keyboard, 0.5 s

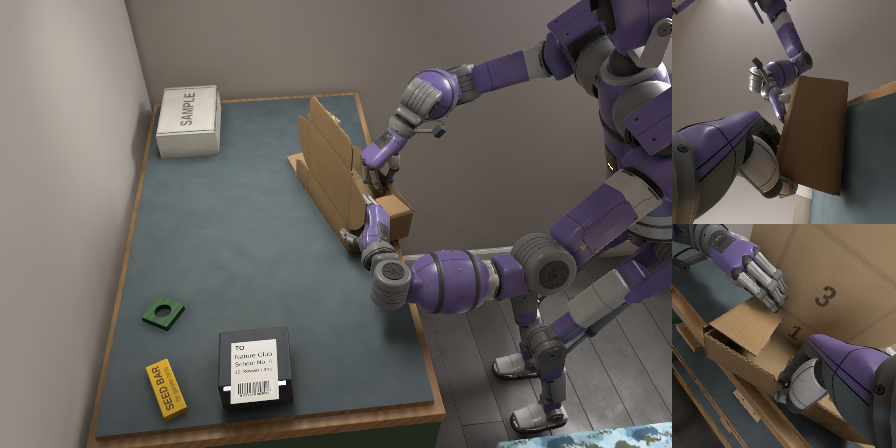R 106 870 1038, 5 100 -2, -90 4 -43, 0, tips 15 36 123, 20 47 124, 3 48 122, -12 48 121. L 32 839 894, -62 42 66, -42 53 -73, 40, tips 13 -19 124, 21 -74 125, 4 -75 125, -12 -74 122. Base. Camera 1796, 0 69 72, 100 0 0

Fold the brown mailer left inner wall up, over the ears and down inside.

L> d6 f12 k16 e2 j5 z5 thumb 0 5 0 index 0 -4 0 middle 0 -2 0
